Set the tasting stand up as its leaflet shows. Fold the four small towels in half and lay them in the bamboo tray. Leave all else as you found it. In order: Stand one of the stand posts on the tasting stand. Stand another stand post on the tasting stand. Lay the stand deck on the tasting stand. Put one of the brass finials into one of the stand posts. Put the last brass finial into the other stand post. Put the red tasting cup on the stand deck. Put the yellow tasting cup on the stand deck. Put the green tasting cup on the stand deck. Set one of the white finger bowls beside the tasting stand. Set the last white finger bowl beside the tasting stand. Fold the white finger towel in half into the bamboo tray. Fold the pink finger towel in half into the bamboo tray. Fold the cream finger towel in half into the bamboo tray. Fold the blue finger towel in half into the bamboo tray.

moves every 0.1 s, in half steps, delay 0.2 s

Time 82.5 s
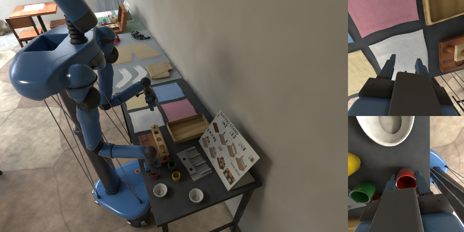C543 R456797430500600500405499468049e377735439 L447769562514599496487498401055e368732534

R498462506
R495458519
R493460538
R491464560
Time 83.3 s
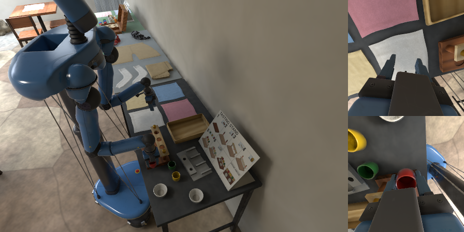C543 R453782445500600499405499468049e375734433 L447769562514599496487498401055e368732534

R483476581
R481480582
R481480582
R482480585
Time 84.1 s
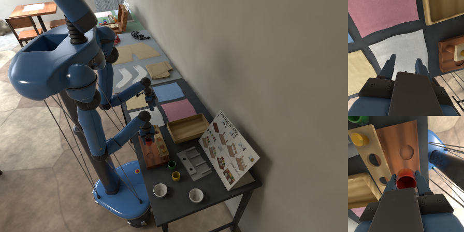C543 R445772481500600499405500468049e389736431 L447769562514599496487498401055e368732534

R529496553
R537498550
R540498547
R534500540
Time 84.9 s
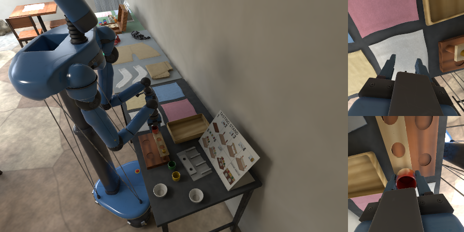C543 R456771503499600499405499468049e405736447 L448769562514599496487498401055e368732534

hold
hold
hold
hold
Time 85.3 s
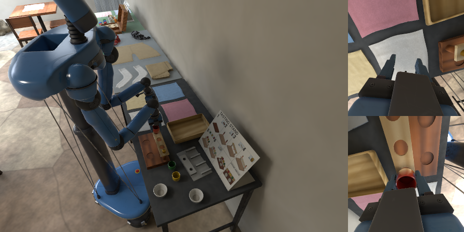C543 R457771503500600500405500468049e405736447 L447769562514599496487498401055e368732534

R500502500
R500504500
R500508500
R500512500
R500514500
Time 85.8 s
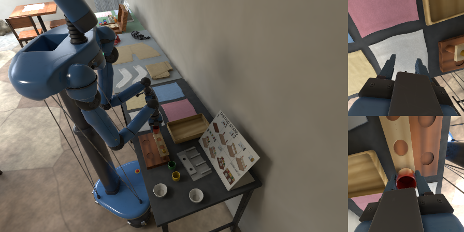C543 R457772503500600500405500468049e405736447 L447769562514599496487498401055e368732534

R500514500
R500512500
R500510500
R500506500
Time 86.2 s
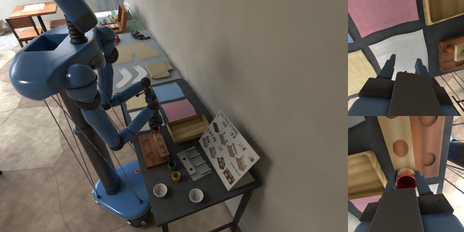C543 R457776503500600500405499468049e404736447 L448769562514599496487498401055e368732534

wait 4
R500502500500500500523
hold
hold
hold
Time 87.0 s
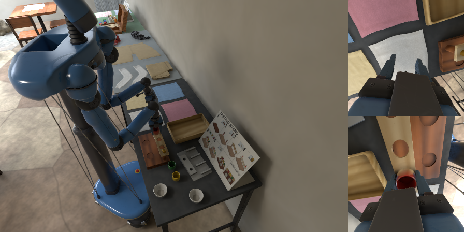C543 R457776503500600500405500468049e404736446 L447769562514599496487498401055e368732534

hold
hold
R498498499500500500504
hold
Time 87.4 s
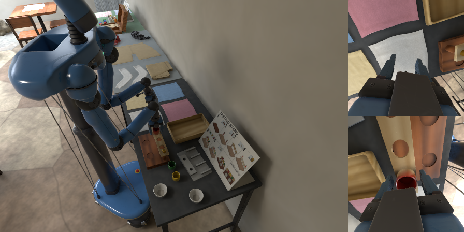C543 R457777503500600500405500468072e404736446 L448769562514599496487498401055e368732534

R501496496
R503490491
R505484485
R508476477
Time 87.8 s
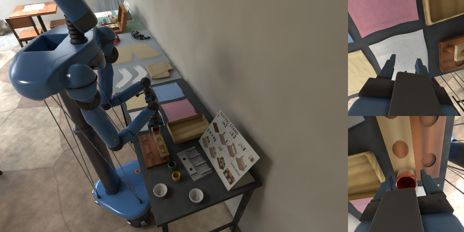C543 R457775502500600500405500468076e404736446 L447769562514599496487498401055e368732534

R506476477
R504482482
R504490489
hold
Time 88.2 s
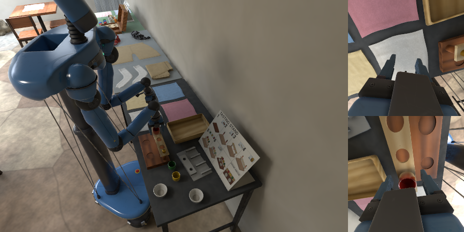C543 R459771498500600500405500468076e404736445 L447769562514599496487498401055e368732534

hold
hold
R504500484
R510498466
R519498441
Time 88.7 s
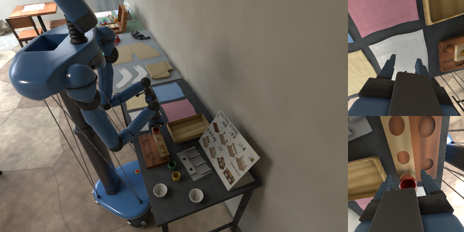C543 R459770497500600500405500468076e403736445 L447769562514599496487498401055e368732534

R526498422
R530500411
R532500407
R532500407
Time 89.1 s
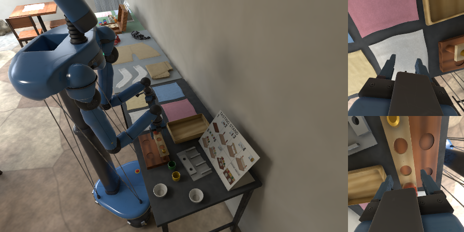C543 R464770482499600500405499468076e400736440 L447769562514599496487498401055e368732534

R532500407
R532500407
R534500408
R535506415
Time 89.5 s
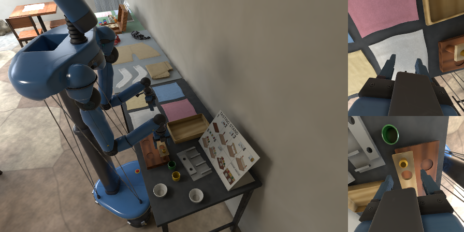C543 R471770462499600500405499468076e399737438 L447769562514599496487498401055e368732534

R537512422
R539518429
R542522432
R543522435
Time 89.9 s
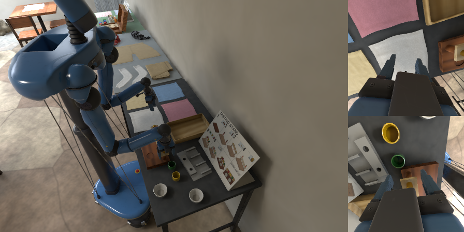C543 R479772443499600500405499468076e404736437 L447769562514599496487498401055e368732534

R540524436
R535526445
R529526455
R519530473
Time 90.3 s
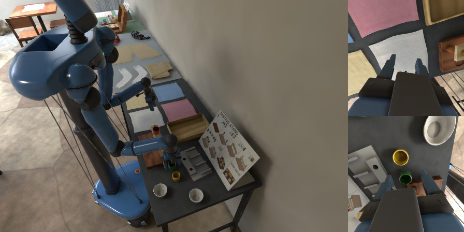C543 R488778429499600500405499468076e411735435 L448769562514599496487498401055e368732534

R506532489
R501526498
R500516500
R500508500
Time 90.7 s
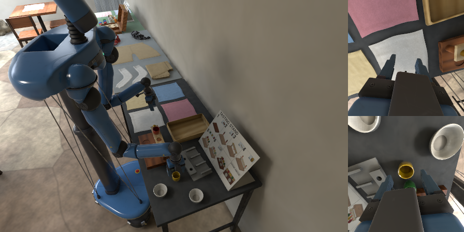C543 R491785424499600500405499468076e413735434 L448769561514599496487498401055e368732534

hold
hold
hold
hold
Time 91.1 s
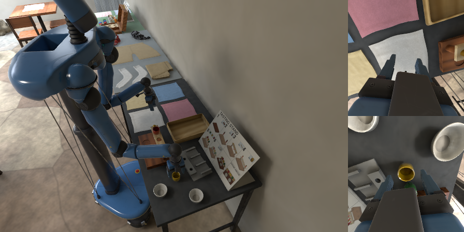C543 R491786424500600500405500468076e412735434 L448769562514599496487498401055e368732534

R499504502
R500512500500500500497
R500524500
R500532500
R498534499
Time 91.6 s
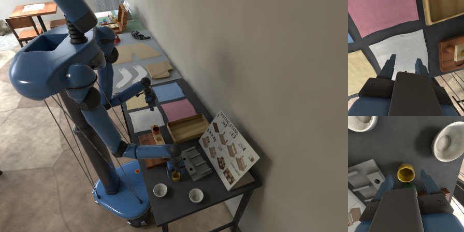C543 R491789424500600500405499468073e412735435 L447769562514599496487498401055e368732534

R500532500500500500497
R500524500
R500514500
R500508500
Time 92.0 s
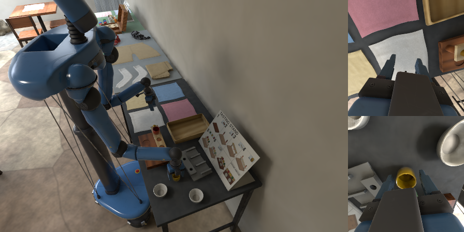C543 R491796424499600500405499468070e412735435 L447769562514599496487498401055e368732534

hold
hold
hold
R500498500500500500494
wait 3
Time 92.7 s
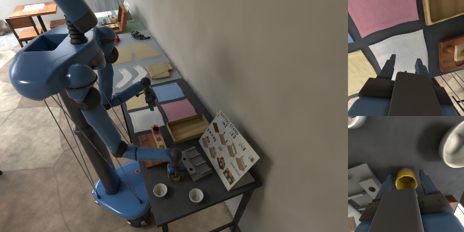C543 R491797424499600500405499468070e412735435 L447769562514599496487498401055e368732534

R500500500500500500494
hold
R498500499500500500494
hold
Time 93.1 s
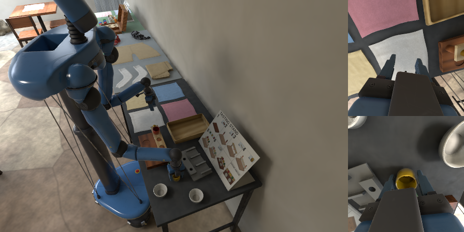C543 R491797424499600500405499468058e412735435 L447769562514599496487498401055e368732534

R500500500500500500494
hold
R500500500500500500494
hold
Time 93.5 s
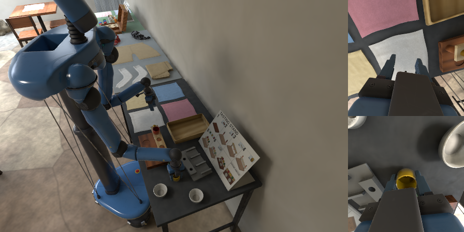C543 R491797424499600500405499468049e412735435 L447769562514599496487498401055e368732534

R500500500501500498494
hold
hold
R500492500
R500482500
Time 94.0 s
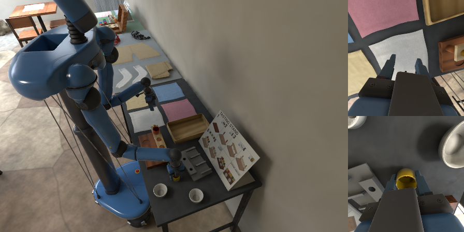C543 R491797424500600500405500468049e412735435 L447769562514599496487498401055e368732534

R500468500
R501456503
R500452511
R503454522
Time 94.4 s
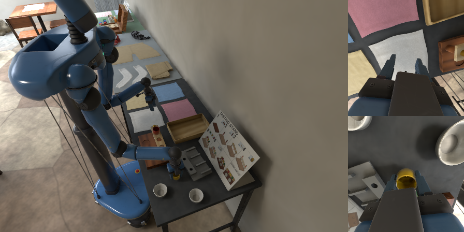C543 R491791424500600500405500468049e412735435 L448769562514599496487498401055e368732534

R506458543
R507460562
R507462573
R508462577
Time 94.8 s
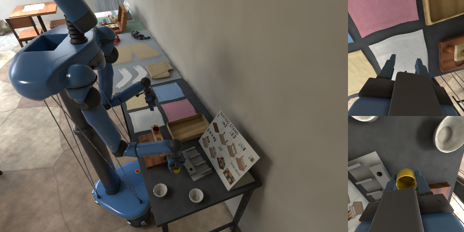C543 R492781433500600500405500468049e413735436 L447769561514599496487498401055e368732534

R503466578
R497472578
R488480579
R481486580
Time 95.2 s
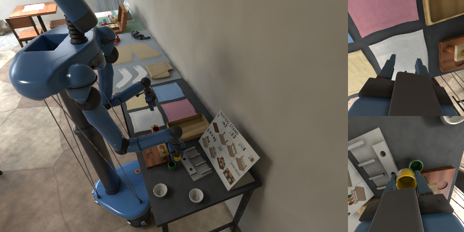C543 R493774451500600499405500468049e416734440 L448769562514599496487498401055e368732534

R475490580
R473492580
R471492579
R470494576
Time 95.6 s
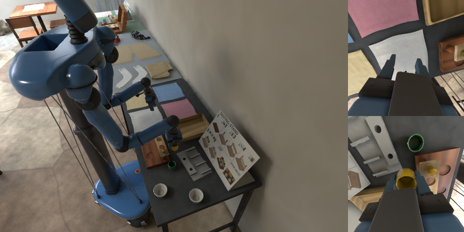C543 R487771469500600499405500468049e415734444 L447769562514599496487498401055e368732534

R467494562
R458496546
R449498528
R443498515
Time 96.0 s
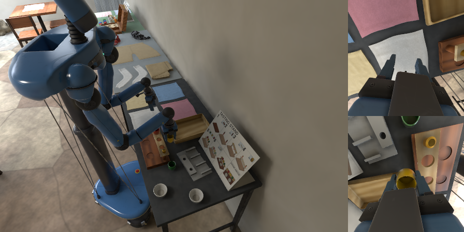C543 R479770483500600499405500468049e412734446 L448769562514599496487498401055e368732534

R441498510
R443500509
R457502508
R471504504
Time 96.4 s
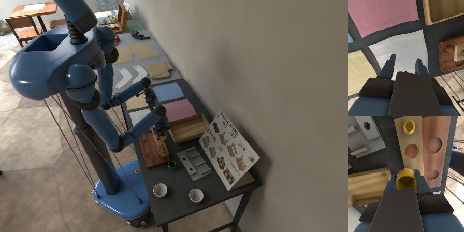C543 R467770486501600500405500468049e404736443 L447769562514599496487498401055e368732534

R484504503
R493504502
hold
hold
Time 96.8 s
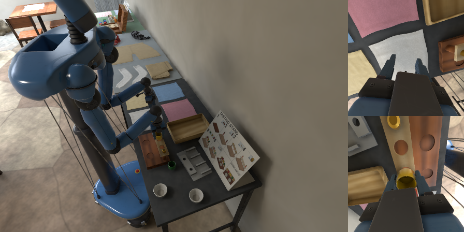C543 R462771487500600500405500468049e401736441 L448769562514599496487498401055e368732534

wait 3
R500502500
R501504498
R501508498
R500512500
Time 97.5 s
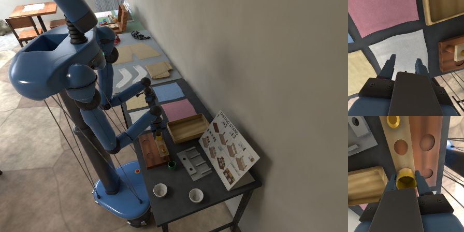C543 R462771487500600500405500468049e401736441 L447769562514599496487498401055e368732534

R500514500
R500514500
R500512500
R498510499
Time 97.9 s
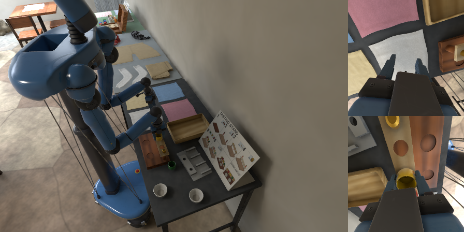C543 R463774486500600500405500468049e400736441 L447769562514599496487498401055e368732534

R498506499
R500502500
hold
hold
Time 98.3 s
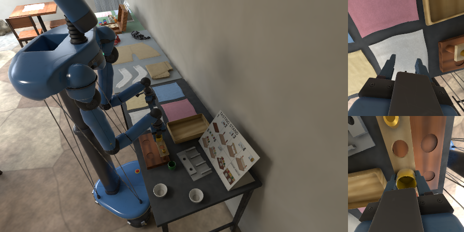C543 R462776486500600500405500468049e400736441 L447769562514599496487498401055e368732534

hold
hold
R500502500500500500524
hold
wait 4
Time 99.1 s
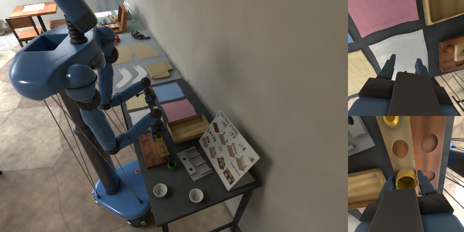C543 R463777486500600500405500468073e400736441 L447769562514599496487498401055e368732534

R500498500500500500503
hold
R501496496
R503490491
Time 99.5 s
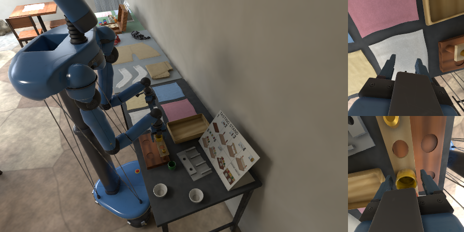C543 R463776486500600500405500468076e400736441 L447769562514599496487498401055e368732534

R504484484
R506478477
R508476477
R506482483
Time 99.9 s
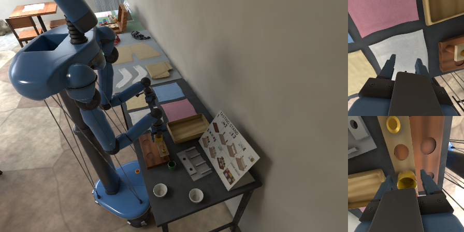C543 R464773483500600500405500468076e400736440 L448769562514599496487498401055e368732534

R503490491
R501496496
hold
hold
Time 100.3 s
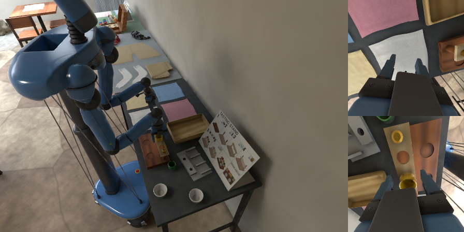C543 R465770481500600500405500468076e400736440 L447769562514599496487498401055e368732534

R503500486
R509500469
R517498449
R524498430
R529498421
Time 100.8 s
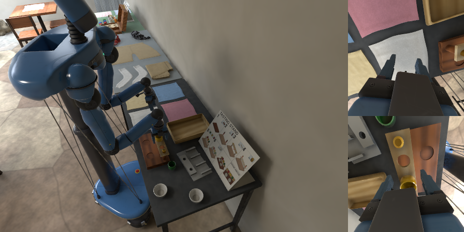C543 R466770476500600500405500468076e400737439 L447769562514599496487498401055e368732534

R530500419
R529500421500502500500
R531502428500506500500
R536510443498512499500
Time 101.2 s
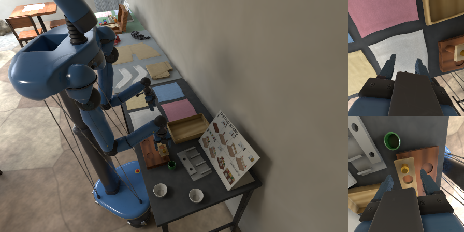C543 R472770458499600500405500468076e400737438 L447769562514599496487498401055e368732534

R539518457498518499500
R537524469498520499500
R531528479498518499500
R519534490498512499500
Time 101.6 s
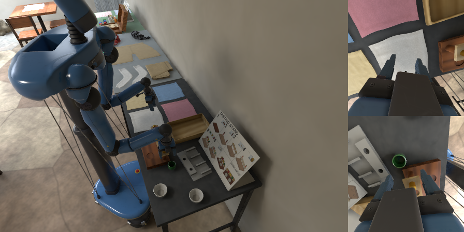C543 R480773447499600501402500478076e405736438 L447769562514599496487498401055e368732534

R510536495
R503536497
R500532500
R500524500
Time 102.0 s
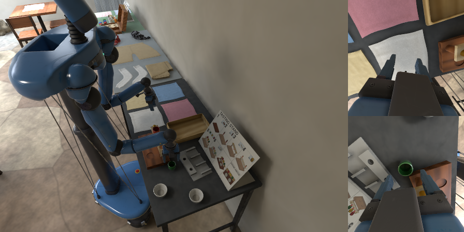C543 R484781444499600500401499485076e406736438 L448769562514599496487498401055e368732534

R500516500
R500508500
hold
hold
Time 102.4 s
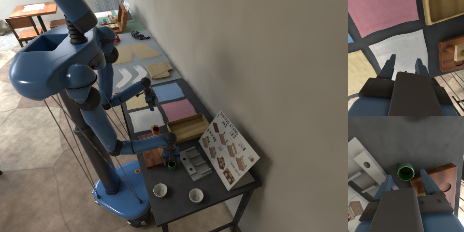C543 R484786444499600500401499485076e405736438 L447769562514599496487498401055e368732534

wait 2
R500506500
R500512500500502500497
R500522500
R500532500
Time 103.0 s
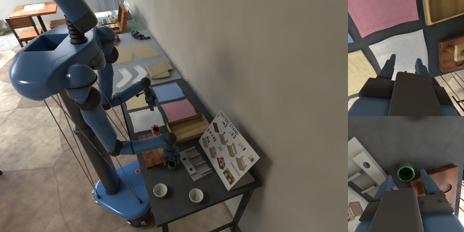C543 R484787444500600500401500486076e405736438 L447769562514599496487498401055e368732534

R498534499
R498532499
R500526500500500500497
R499516502
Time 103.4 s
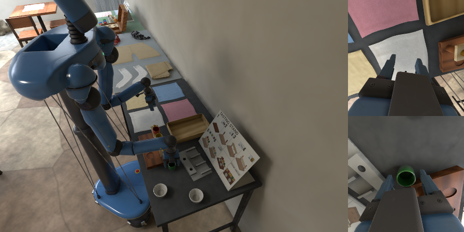C543 R484794444499600500401499486073e405736438 L447769562514599496487498401055e368732534

R499506502
hold
hold
R500500500500500500494
